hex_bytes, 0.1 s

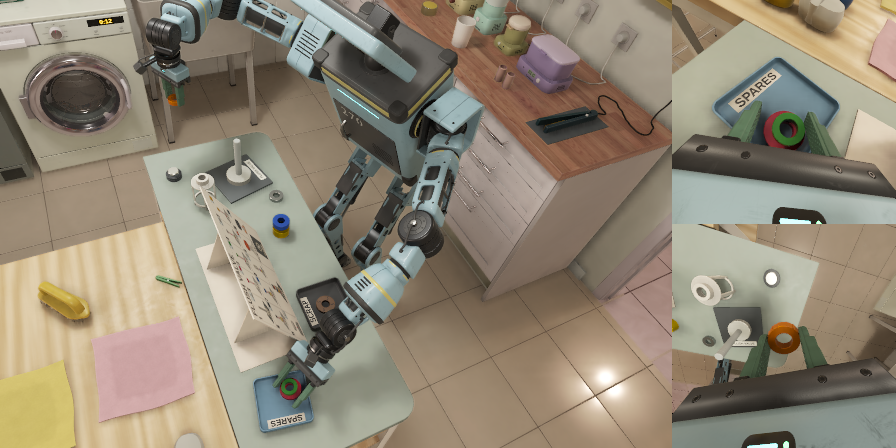R -380 970 1220, 0 100 0, -80 0 60, 40. L 12 1221 437, -54 63 -56, -72 1 70, 60. Base. Camera 1241, 8 78 62, 99 -11 0

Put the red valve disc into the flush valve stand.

800800800800800800B058058107DE800800800735800800800
